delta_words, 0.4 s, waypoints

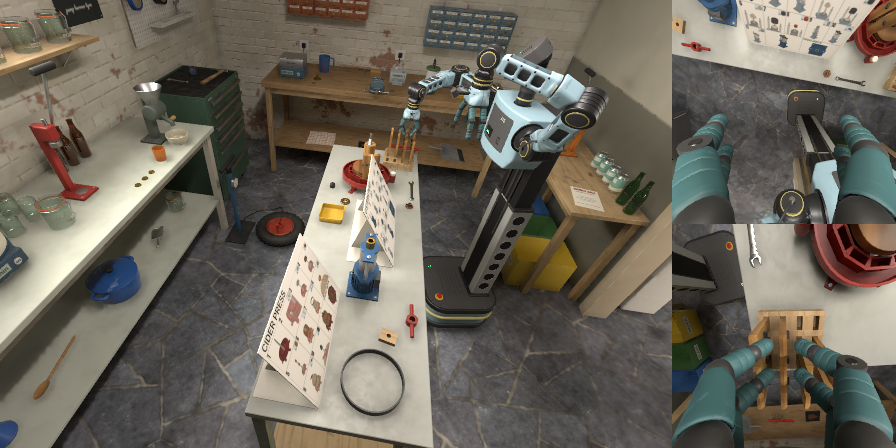R 429 802 1679, 0 100 0, -98 0 21, 21, tips 19 -18 131, 19 19 131, -19 19 131, -19 -19 131. L 478 489 1090, 0 100 0, -2 0 100, 112, tips 19 66 131, 19 -66 131, -19 -66 131, -19 66 131. Base. Camera 1022, 4 66 75, 100 -6 0

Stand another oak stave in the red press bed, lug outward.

R left 1 down 14 near 8 tipaway 0 open 1t500500499i500500500r500499500 L right 2 up 1 away 1 tipaway 0r500500500 B500500500
